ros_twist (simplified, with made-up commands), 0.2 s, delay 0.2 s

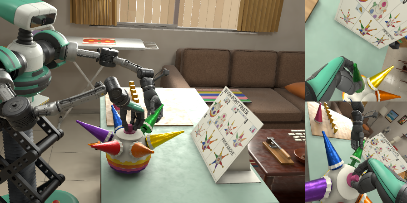R 597 -142 188, 1 1 -100, 45 89 1, 14, tips 15 31 125, 21 60 126, 4 60 126, -13 54 121, -28 56 109. L 659 25 178, 19 -94 -28, -44 -34 83, 25, tips 16 -25 124, 21 -64 125, 4 -67 126, -13 -58 121, -27 -60 109. Base. Camera 977 -1318 801, -22 90 -37, 96 27 7

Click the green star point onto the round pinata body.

right_twist: {linear: {x: 0.000, y: 0.000, z: 0.000}, angular: {x: 0.00, y: 0.00, z: 0.00}}
right_gripper: {position: 0.000}
right_thumb: {thumb_x: 0.000, thumb_y: 0.000, thumb_z: 0.000}
right_index: {index_x: 0.000, index_y: 0.000, index_z: 0.000}
right_middle: {middle_x: 0.000, middle_y: 0.000, middle_z: 0.000}
right_ring: {ring_x: 0.000, ring_y: 0.000, ring_z: 0.000}
right_little: {little_x: 0.000, little_y: 0.000, little_z: 0.000}
left_twist: {linear: {x: -0.010, y: -0.033, z: -0.024}, angular: {x: 0.00, y: 0.00, z: 0.00}}
left_gripper: {position: 0.010}
left_thumb: {thumb_x: 0.000, thumb_y: 0.000, thumb_z: 0.000}
left_index: {index_x: 0.000, index_y: 0.000, index_z: 0.000}
left_middle: {middle_x: 0.000, middle_y: 0.000, middle_z: 0.000}
left_ring: {ring_x: 0.000, ring_y: 0.000, ring_z: 0.000}
left_little: {little_x: 0.000, little_y: 0.000, little_z: 0.000}
cmd_vel: {linear: {x: 0.000, y: 0.000}, angular: {z: 0.00}}
